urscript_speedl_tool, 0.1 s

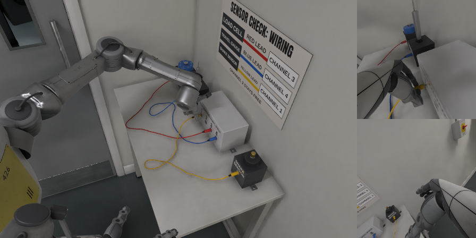R -68 565 238, 41 50 76, 87 5 -50, 104, tips 9 -10 133, 25 112 135, 7 113 135, -11 113 131. L 79 846 849, 36 93 -1, 37 -15 -92, 0, tips 18 -40 122, 19 -62 123, 7 -49 67, -11 -47 60. Camera 894, 0 71 70, 100 0 0

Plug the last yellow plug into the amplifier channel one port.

speedl(in_tool([0.000, 0.000, 0.000, 0.00, 0.00, 0.00]), a=5) # right
rq_move(0) # right
set_thumb([0.000, 0.000, 0.000]) # right
set_index([0.000, 0.000, 0.000]) # right
set_middle([0.000, 0.000, 0.000]) # right
set_ring([0.000, 0.000, 0.000]) # right
speedl(in_tool([0.012, 0.002, 0.005, 0.00, 0.00, 0.00]), a=5) # left
rq_move(255) # left
set_thumb([0.005, -0.020, -0.009]) # left
set_index([0.005, 0.021, -0.010]) # left
set_middle([0.000, 0.000, 0.000]) # left
set_ring([0.000, 0.000, 0.000]) # left
